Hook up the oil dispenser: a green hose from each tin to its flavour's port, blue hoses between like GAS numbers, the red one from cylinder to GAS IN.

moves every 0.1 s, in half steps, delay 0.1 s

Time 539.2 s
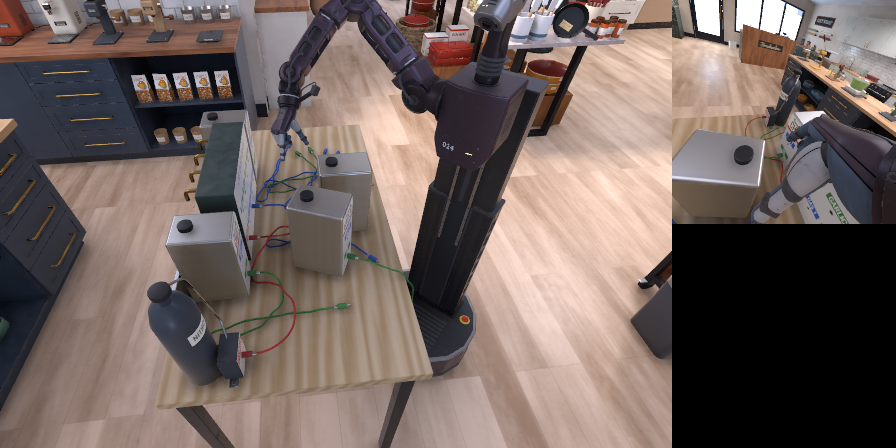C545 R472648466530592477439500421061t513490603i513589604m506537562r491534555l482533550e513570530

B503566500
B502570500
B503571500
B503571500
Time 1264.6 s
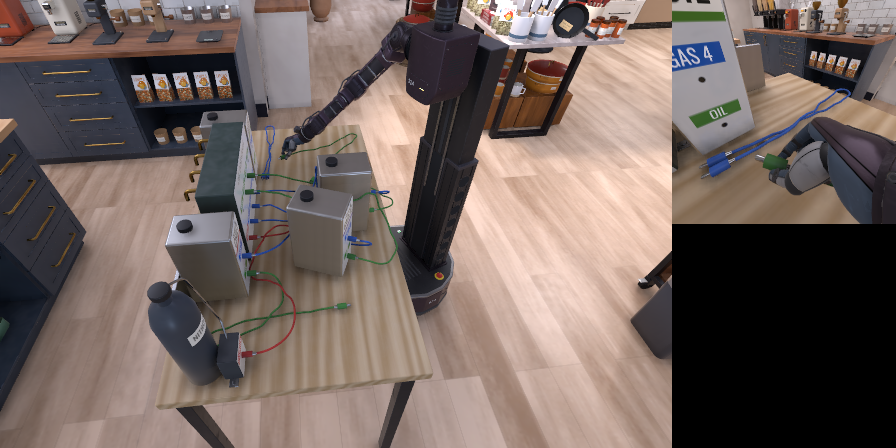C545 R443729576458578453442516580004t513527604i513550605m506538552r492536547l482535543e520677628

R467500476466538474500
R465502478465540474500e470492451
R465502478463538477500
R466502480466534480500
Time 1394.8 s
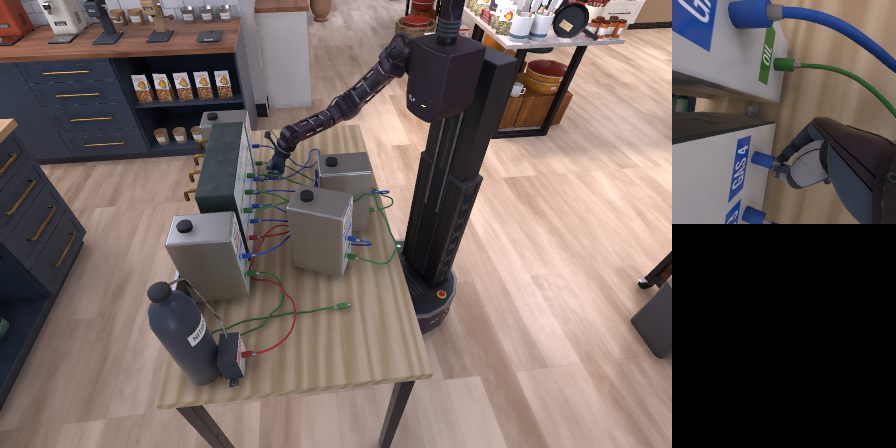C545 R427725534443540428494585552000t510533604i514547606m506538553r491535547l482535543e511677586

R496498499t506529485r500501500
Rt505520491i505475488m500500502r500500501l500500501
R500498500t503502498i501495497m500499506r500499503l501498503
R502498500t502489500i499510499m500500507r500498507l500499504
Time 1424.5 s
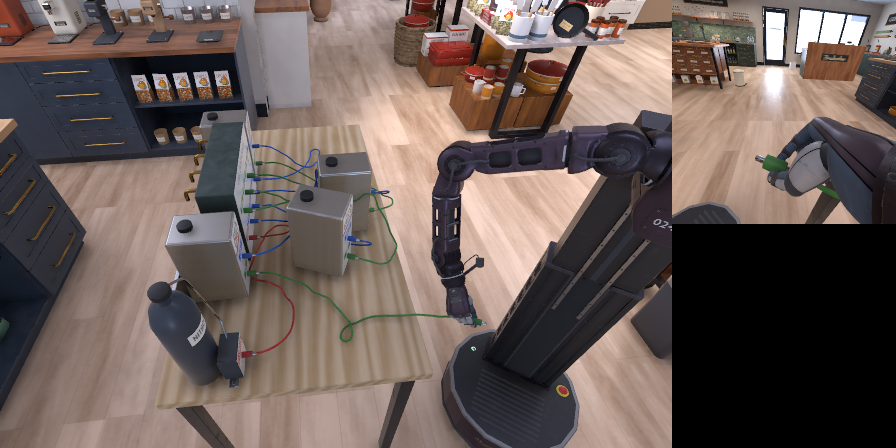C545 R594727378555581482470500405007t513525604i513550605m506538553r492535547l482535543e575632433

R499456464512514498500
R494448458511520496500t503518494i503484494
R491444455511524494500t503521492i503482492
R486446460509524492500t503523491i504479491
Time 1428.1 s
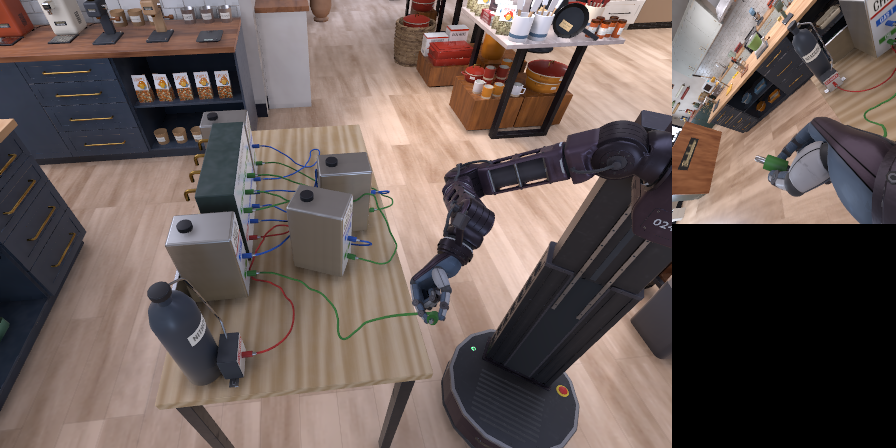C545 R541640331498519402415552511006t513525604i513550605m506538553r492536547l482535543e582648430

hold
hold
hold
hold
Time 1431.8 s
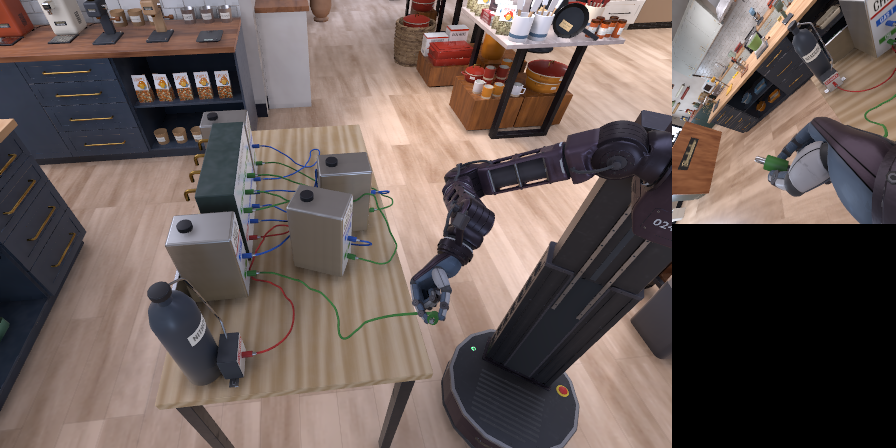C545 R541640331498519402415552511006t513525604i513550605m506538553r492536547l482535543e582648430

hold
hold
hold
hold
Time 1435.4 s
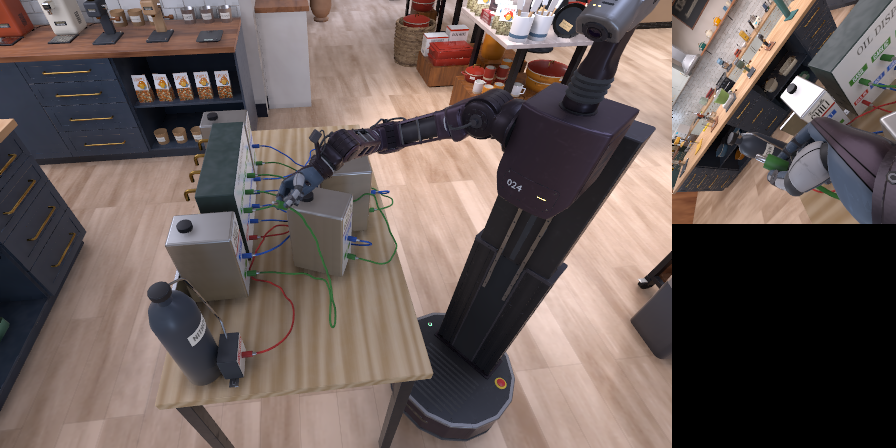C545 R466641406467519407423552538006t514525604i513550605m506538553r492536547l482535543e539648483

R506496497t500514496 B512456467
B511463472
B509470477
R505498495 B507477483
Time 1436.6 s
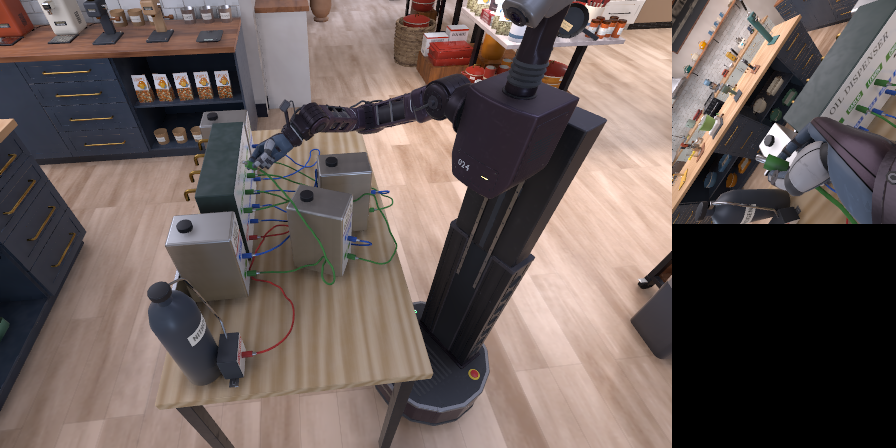C545 R446640440456518412429552547006t513525604i513550605m506538553r492536547l482535543e525648510

hold
hold
hold
hold
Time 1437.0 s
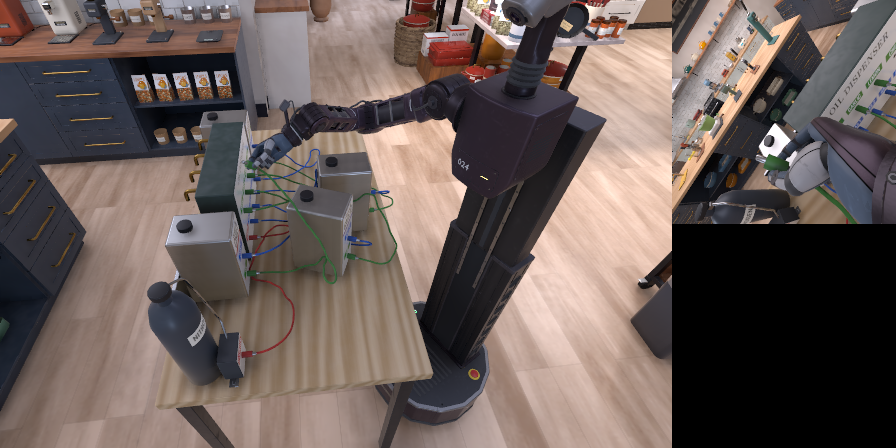C545 R446640440456519412429552547006t513525604i513550605m506538553r492536547l482535543e525648510

hold
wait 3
R498498502
R493498505
R486496511
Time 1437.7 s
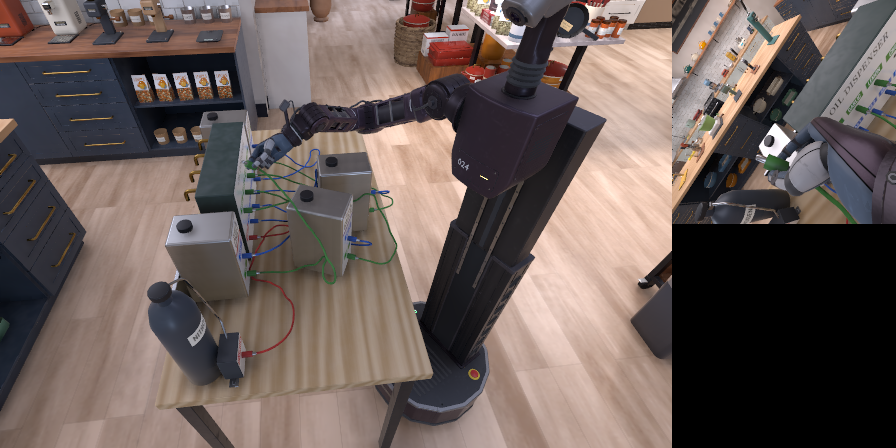C545 R445640440456518412429552547006t513525604i513550605m506538553r492536547l482535543e525648510

R479496516500500502500
R472494522
R467494529502500502500
R462492536503500504500
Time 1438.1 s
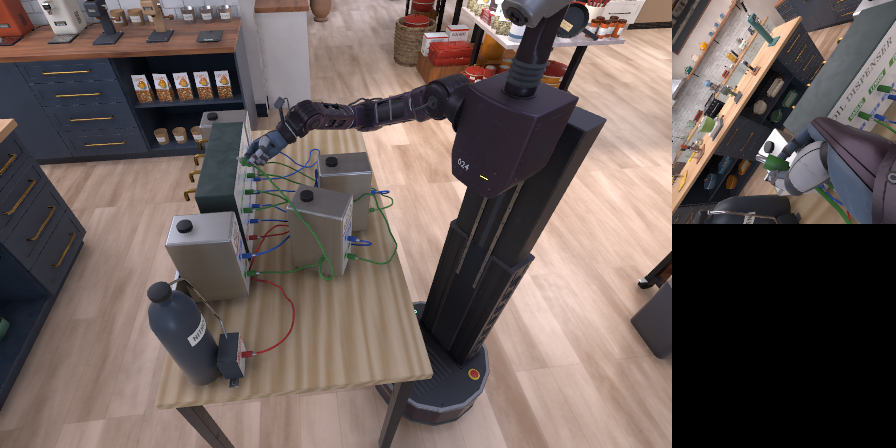C545 R441640443456518412428551547006t513525604i513550605m506538553r492536547l482535543e525646511

R460492544503500504500
R459492551503500504500e496468519
R463494554
R468494557503500504500
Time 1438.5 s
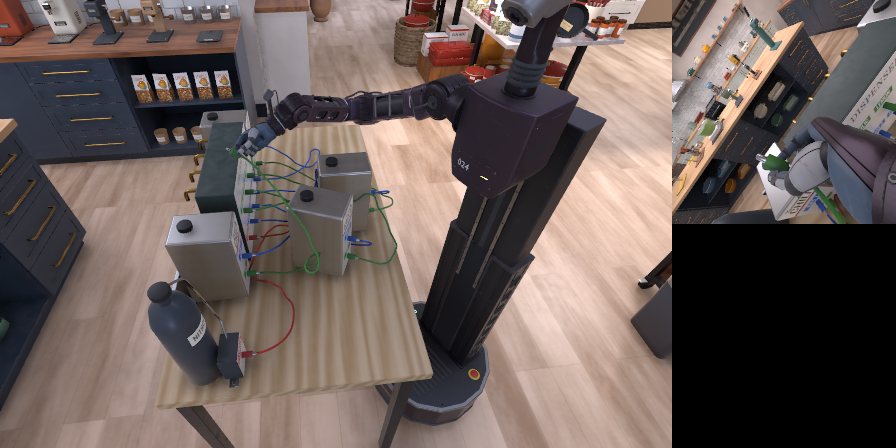C545 R433638452456519412427549547006t513525604i513550605m506538553r492536547l482535543e523641514

R470496559
R473498562503500504500
R477500561
R482498556501500504500
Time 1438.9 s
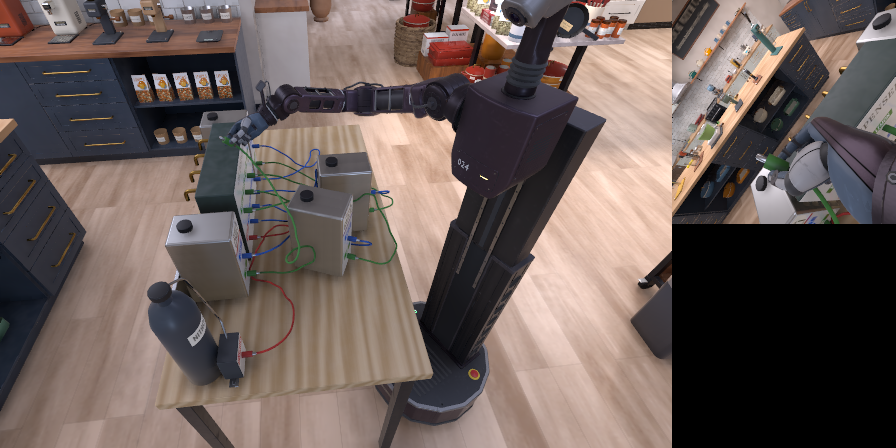C545 R426638465456519412426547548006t513525604i513550605m506538553r492536547l482535543e524636517

R484498546
R489498537502500502500
R491498528
R494500522
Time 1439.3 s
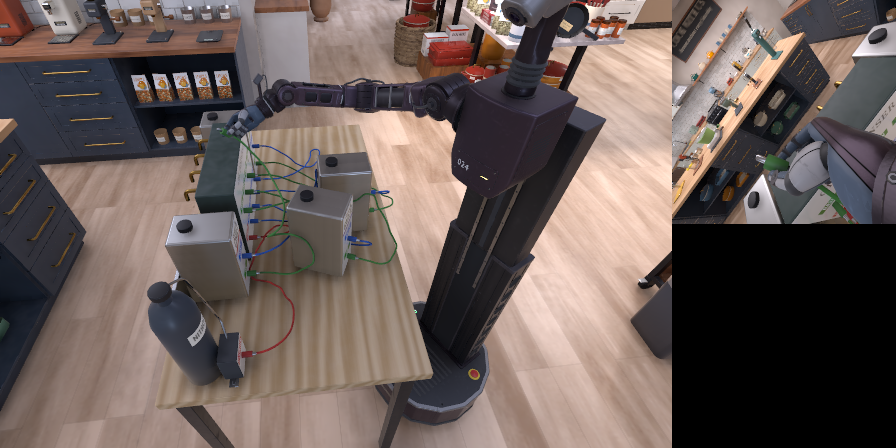C545 R422638475456519412425546548006t513525604i513550605m506538553r492536547l482535543e524634518

R496498513
R499498506
hold
hold
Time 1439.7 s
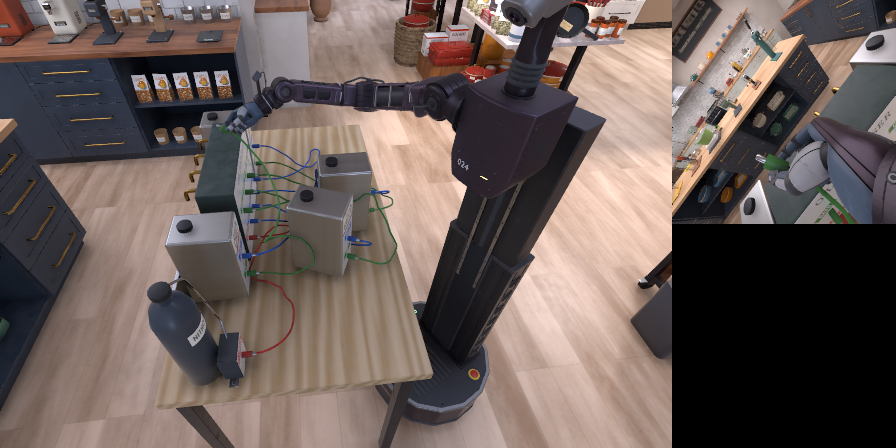C545 R421638479456519412425545548006t513525604i513550605m506538553r492536547l482535543e524633519

hold
hold
Re500494502
hold
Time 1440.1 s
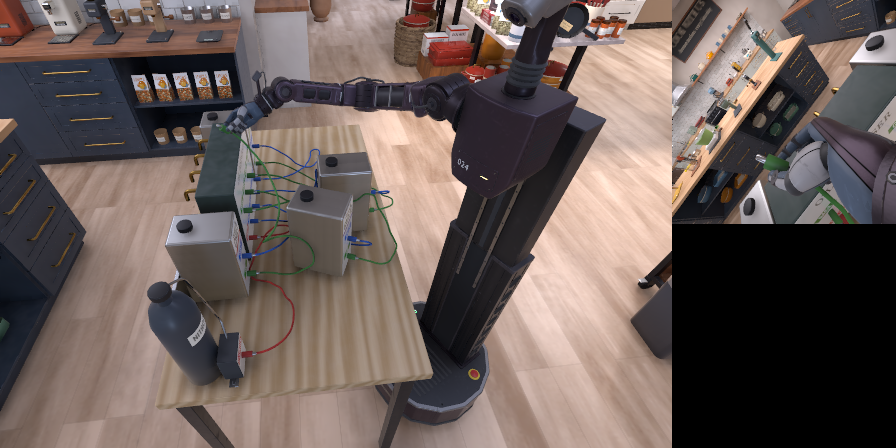C545 R421638479456519413425545548006t513525604i513550605m506538553r492536547l482535543e524633519

hold
R504500497
hold
hold
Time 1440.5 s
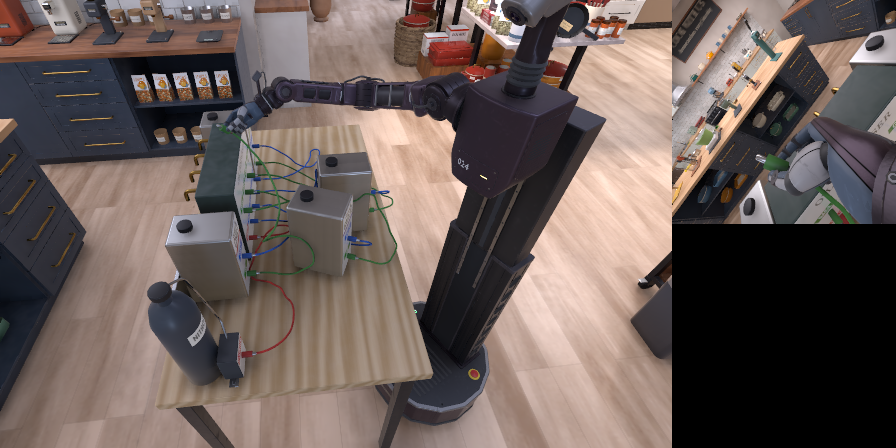C545 R421638479456519413425545548006t513525604i513550605m506538553r492536547l482535543e524633519

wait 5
R504500501502502500500
R506500509502506500500
R508502519504510497500
R509504527505516493500
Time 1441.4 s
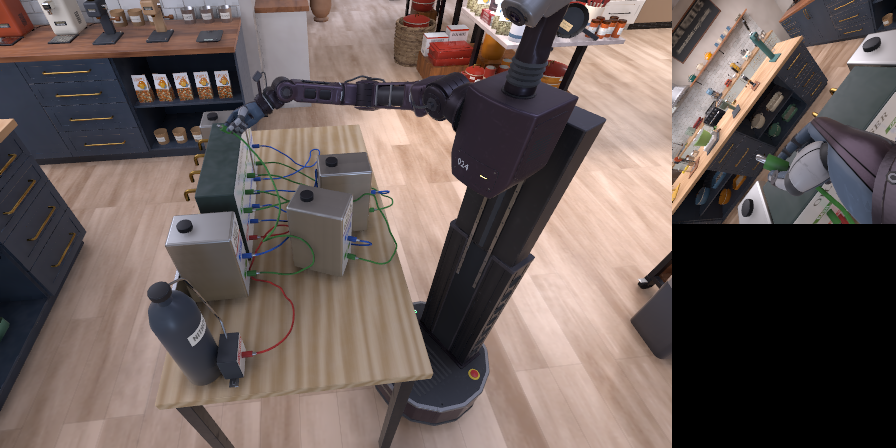C545 R422638480454520413426545550006t513525604i513550605m506538553r492536547l482535543e525633519

R511506537508520490500
R513510544510524490500
R514512552510530488500t501516494
R516512560511536486500t501519493i503483494
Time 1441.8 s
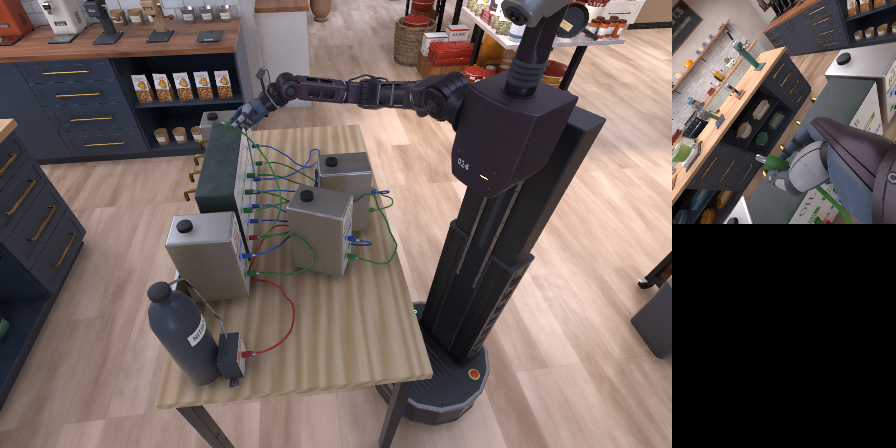C545 R423640488445527421436546561006t513525604i513550605m506538553r492536547l482535543e528633521

R516516564513536483500t502522492i504480492
R516522564515536483500t502524490i505477490
R516528560517532482500t502526488i505474487
R515532556521528482500t503529486i506472485e500484508
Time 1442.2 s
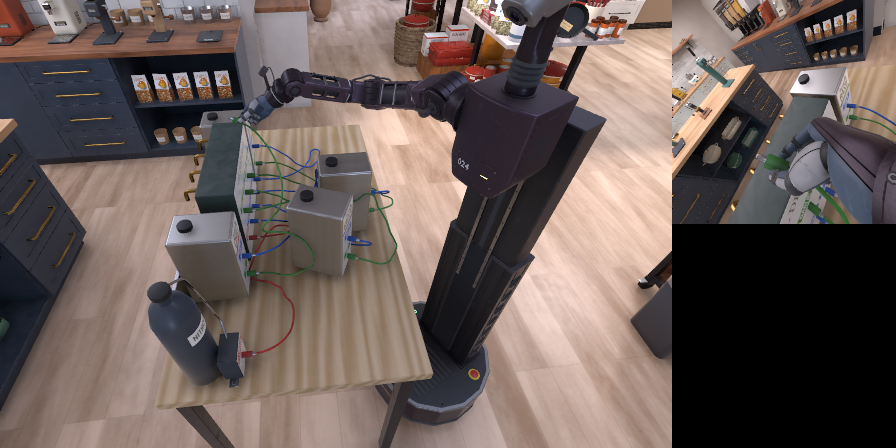C545 R426644502431540440458546578005t513526604i513551605m506538552r492536547l482535543e530634523

R512538553525522481500t503528487
R511546549527518481500i506471485
R512552542529514482500t502525489i505474487
R511558539533510481500t501517494i503482493
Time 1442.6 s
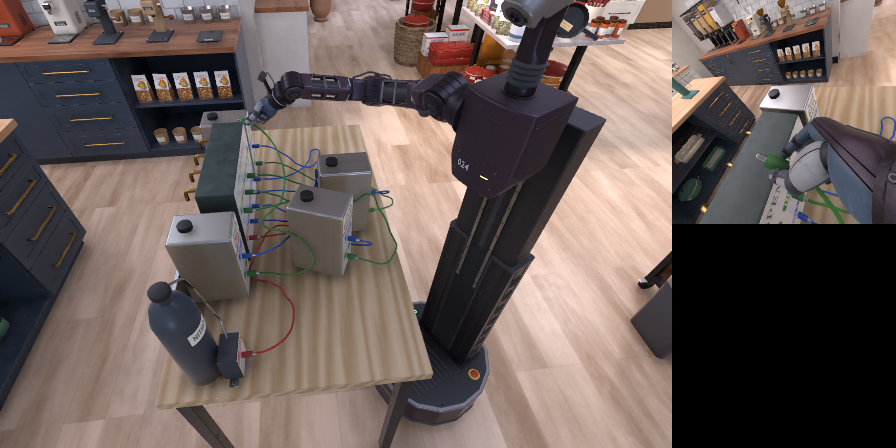C545 R428652514429557459478537590005t513527604i513550605m506538552r492536547l482535543e530631524

R511562535533506481500t500512496i502487495
R510562531533504483500e483480497
R510566529532504484500
R511566524530502484500t501515495i503485494
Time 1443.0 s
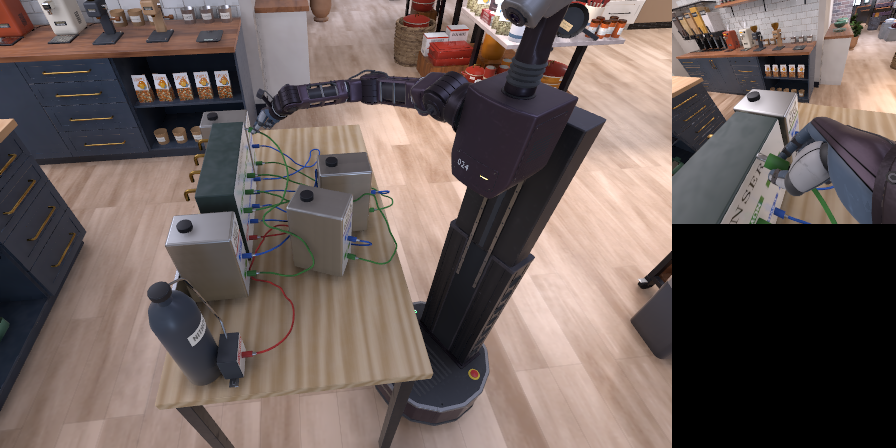C545 R430665522435573478486517597006t513526604i513551605m506538552r492536547l482535543e528629524

R510568519525502483500t501518494i503482493
R509570515521504484500t500513496i502487496
R506570511518504486500
R505568505514504489500
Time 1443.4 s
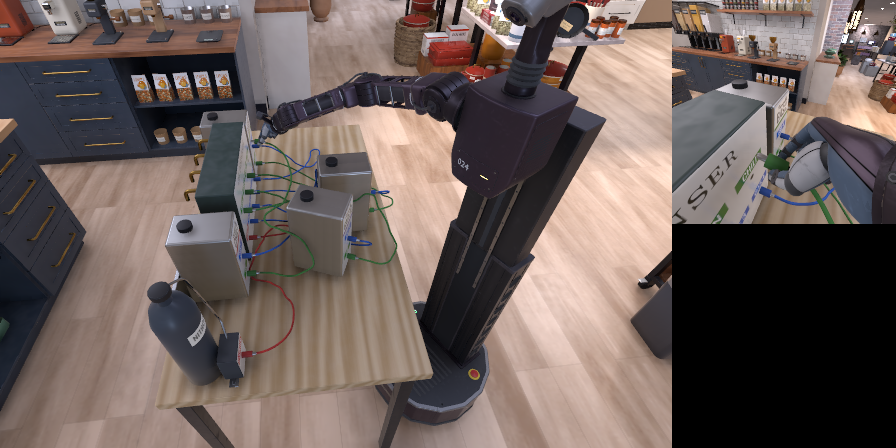C545 R432680527444582493489501599006t513526604i513551605m506538552r492536547l482535543e525630520

R500560500510504490500i502486495
R496552499508504490500t500515495i503485494
R493542497507502493500t500513496i503486495
R493532495505502495500t500516494i503483493
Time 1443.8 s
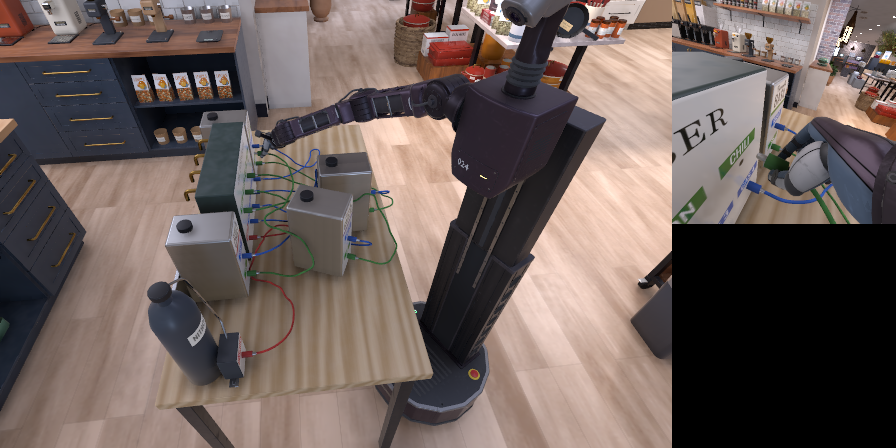C545 R432693529450587502492493599006t513526604i513551606m506538552r492536547l482535543e521640513

R493520495t500515495i502486495
R491512498502502500500t500514495i501487495
R492506500
R493500497
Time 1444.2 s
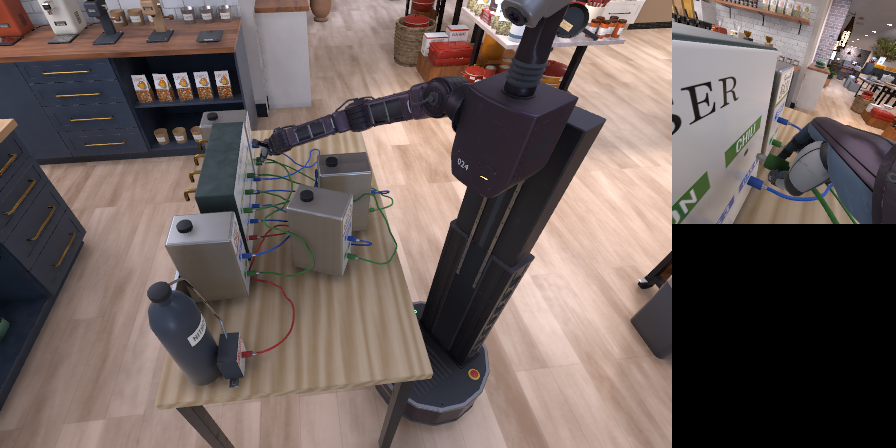C545 R430698528453588504492491599006t513526604i513550605m506538552r492536547l482535543e518644507

hold
hold
hold
hold
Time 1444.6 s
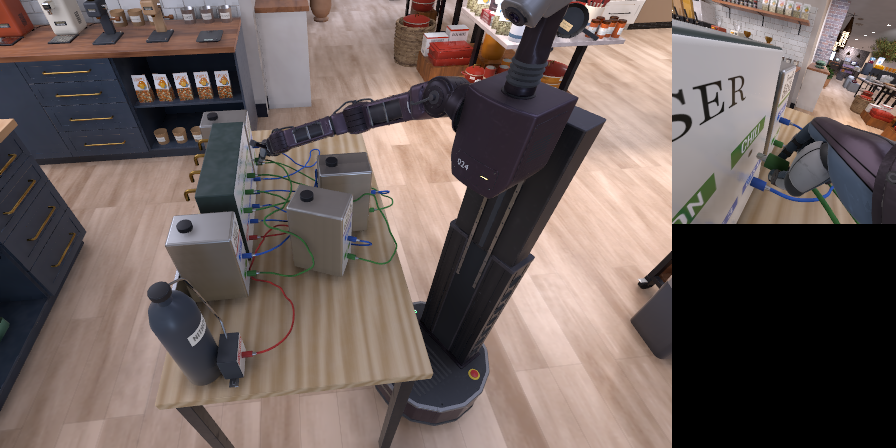C545 R429699528453588505493491599006t513526604i513551605m506538552r492536547l482535543e517644505

hold
R502498502
hold
hold
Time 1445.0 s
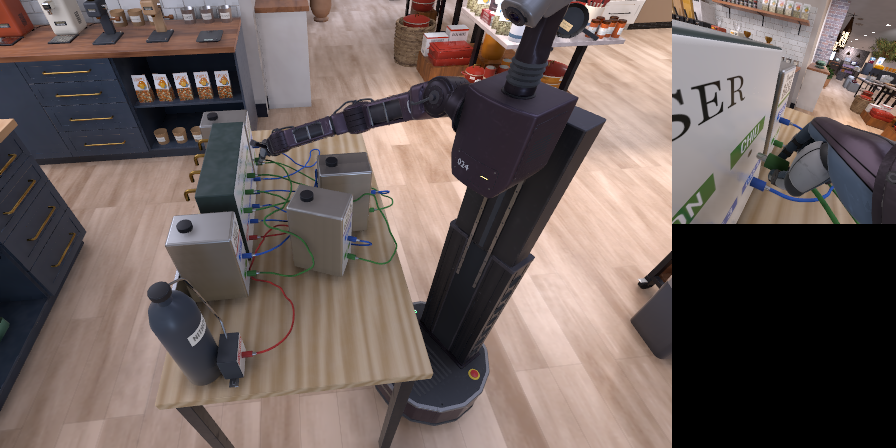C545 R429699528452588505493491599006t513526604i513551605m506538552r492536547l482535543e517644505

hold
hold
hold
hold
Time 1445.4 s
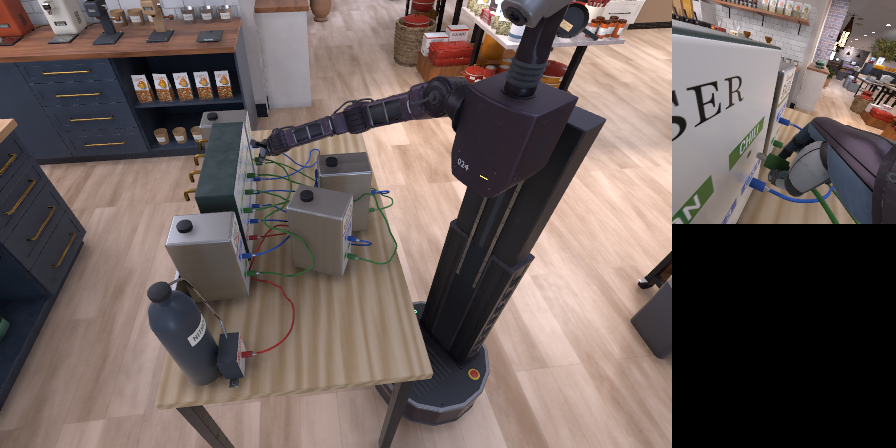C545 R429699529452588505493491599006t513526604i513551605m506538552r492536547l482535543e517644506

hold
hold
hold
hold
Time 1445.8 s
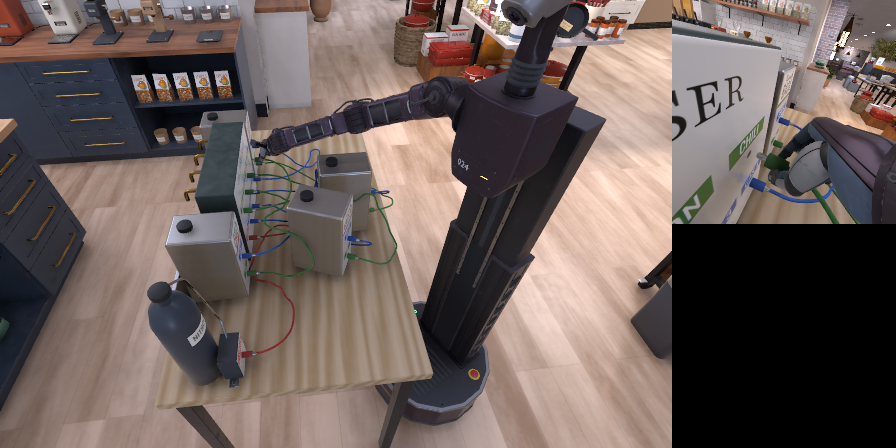C545 R429699529452588505493491599006t513526604i513551605m506538552r492536547l482535543e517644506

hold
Rt499513496
hold
hold
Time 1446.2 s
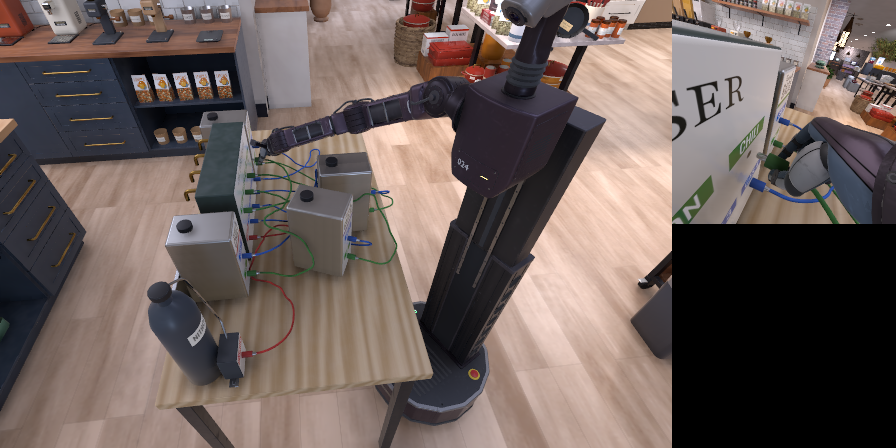C545 R429699529452588505493491599006t513526604i513551605m506538552r492536547l482535543e517644506

hold
hold
hold
hold
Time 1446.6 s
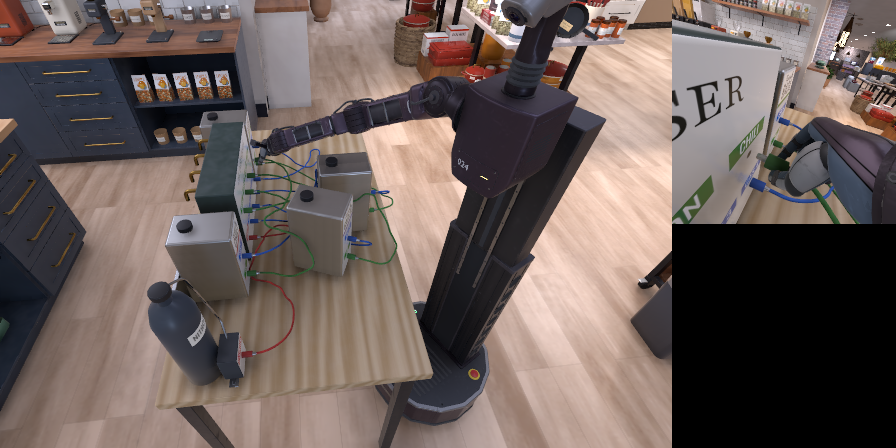C545 R429699529452588505493491599006t513526604i513550605m506538552r492536547l482535543e517644506

hold
hold
hold
hold
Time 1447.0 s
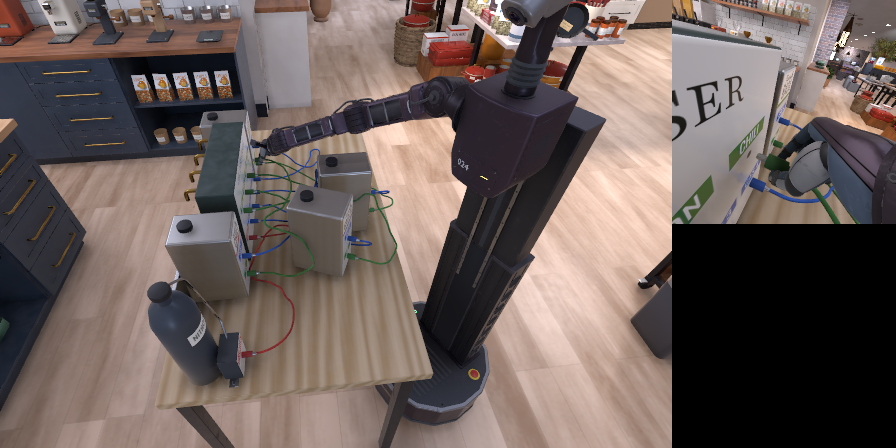C545 R429699529452588505493491599006t513526604i513550605m506538552r492536547l482535543e517644506

hold
hold
hold
hold
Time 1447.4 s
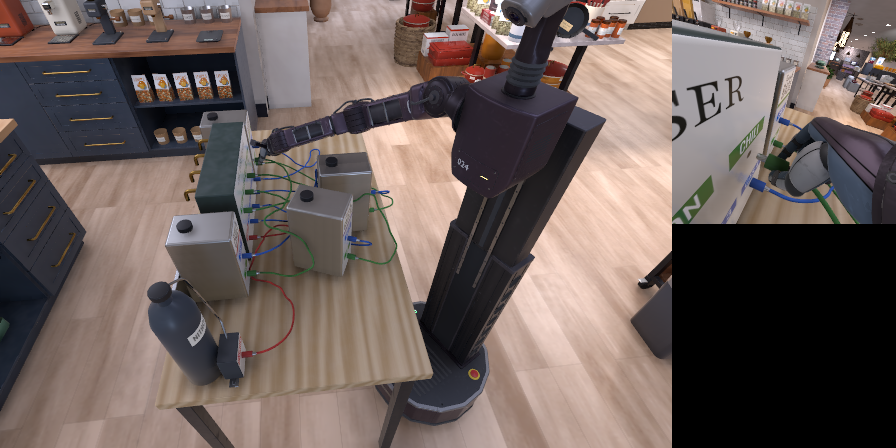C545 R429699529452588505493491599006t512526604i513550605m506538552r492536547l482535543e517644506

hold
hold
hold
hold
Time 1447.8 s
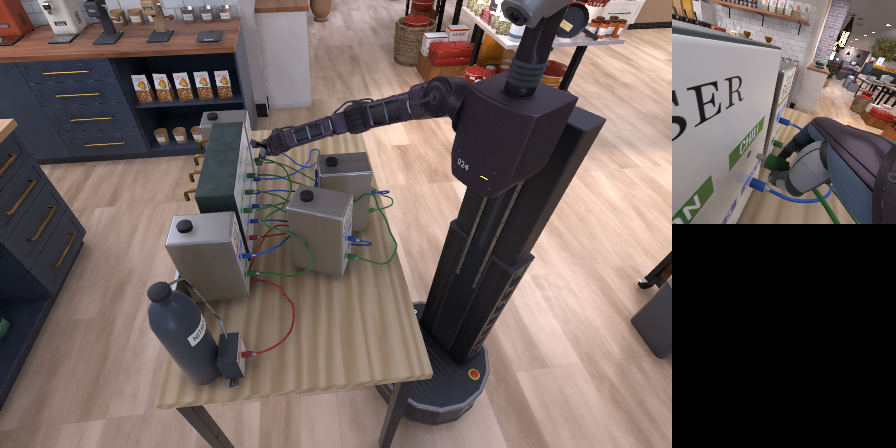C545 R429699529452588505493491599006t512526604i513550605m506538552r492536547l482535543e517644506

hold
Rt501514496
hold
hold
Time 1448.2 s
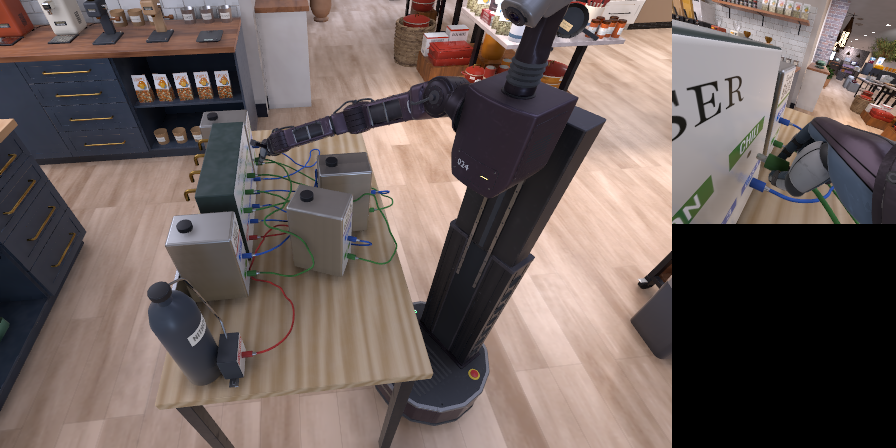C545 R429699529452588505493491599006t512526604i513550605m506538552r492536547l482535543e517644506

hold
hold
hold
hold
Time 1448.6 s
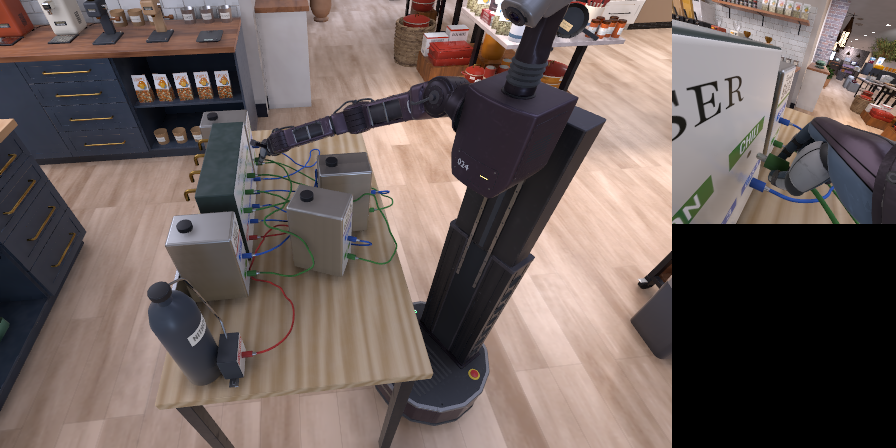C545 R429699529452588505493491599006t513526604i513550605m506538552r492536547l482535543e517644506

hold
hold
hold
hold
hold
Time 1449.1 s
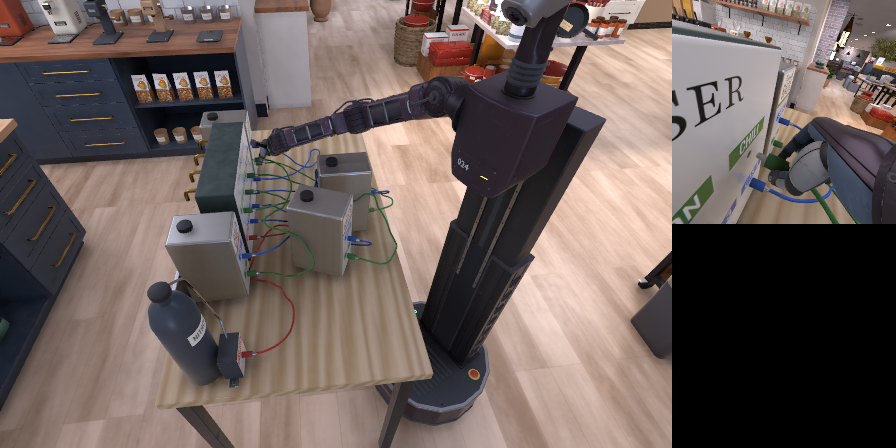C545 R429699529452588505493491599006t513526604i513550605m506538552r492536547l482535543e517644506

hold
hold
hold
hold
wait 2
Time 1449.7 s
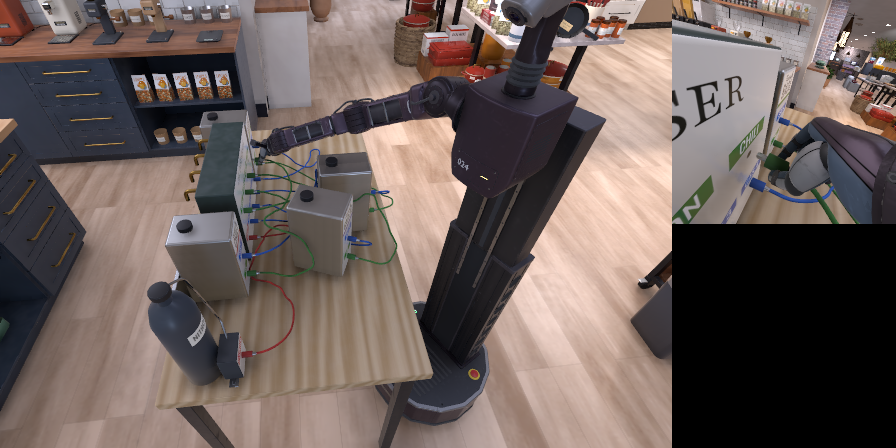C545 R429699529452588505493491599006t513526604i513550605m506538552r492536547l482535543e517644506

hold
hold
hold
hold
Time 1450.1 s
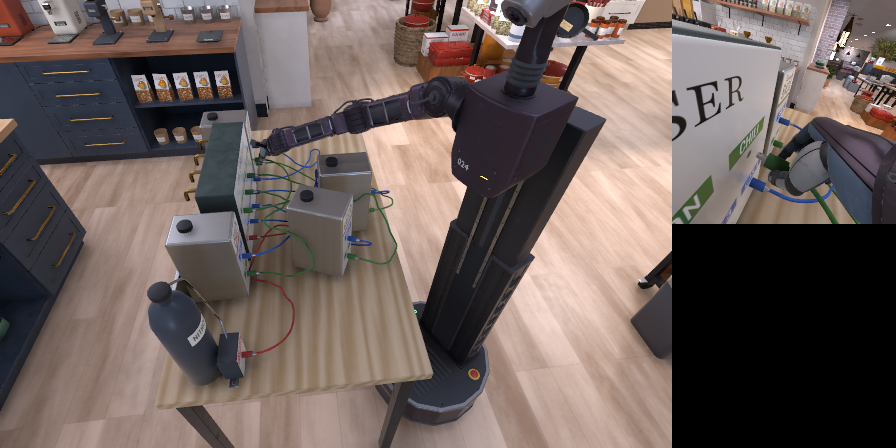C545 R429699529452588505493491599006t513526604i513550605m506538552r492536547l482535543e517644506

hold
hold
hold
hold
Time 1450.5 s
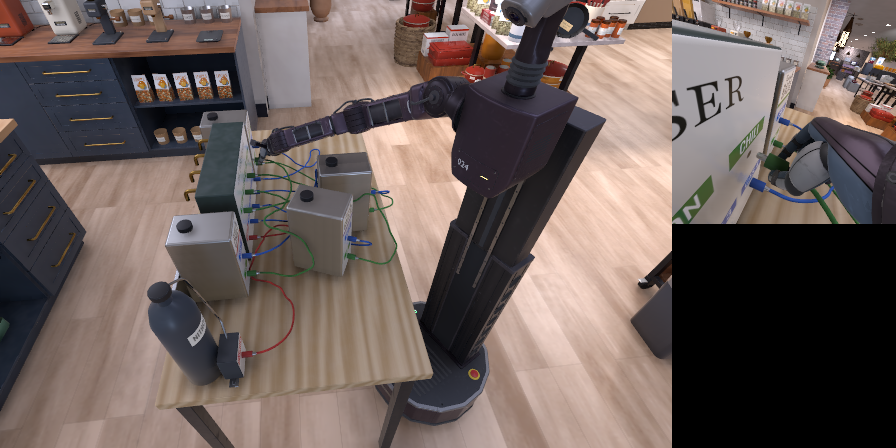C545 R429699529452588505493491599006t513526604i513550605m506538552r492536547l482535543e517644506

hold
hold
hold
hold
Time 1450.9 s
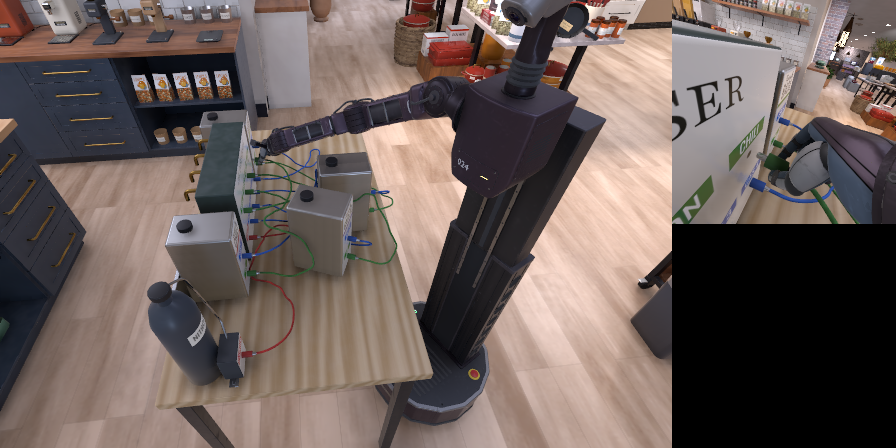C545 R429699529452588505493491599006t513526604i513550605m506538552r492536547l482535543e517644506

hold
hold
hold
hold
